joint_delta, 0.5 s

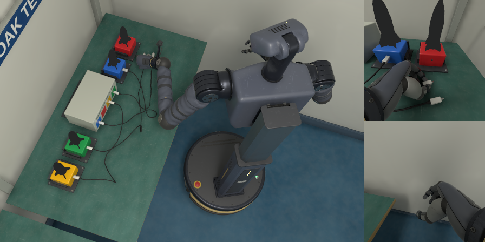R joints 7 30 -41 132 -5 -74 97, 452 -79 143, 32 56 -76, 87 -50 -1, 23, tips 15 21 125, 15 73 125, 6 44 74, -10 40 66, -21 40 59. L joints -2 26 -2 94 -17 -57 114, 535 446 11, 64 -7 -77, -12 -99 0, 0, tips 18 -36 122, 17 -58 123, 6 -44 71, -10 -40 63, -21 -39 56. Torso joints 762. Base. Camera -563 477 1635, 39 -10 -91, -14 -99 5

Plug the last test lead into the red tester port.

R500501500502500499500500t500500500i500500500m500500500r500500500l500500500 L493516505547517454496500t501478491i503522490m500500494r500499495l500499496 B500500500
